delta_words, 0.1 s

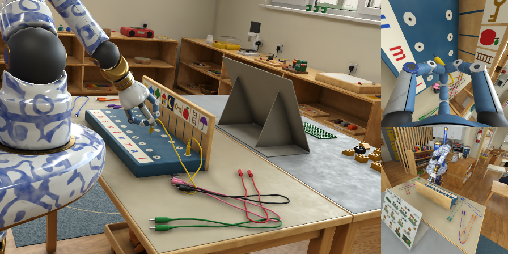R -64 391 1226, 56 79 26, 83 -52 -22, 1, tips 0 -7 131, 8 4 134, -10 4 133. Base. Camera 1244, 4 30 95, 99 -12 0

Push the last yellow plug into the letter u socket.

R left 26 down 3 away 36 tipnear 10 ccw 7 tipright 6 close 1t500503498i489495492m511495492 B500500500
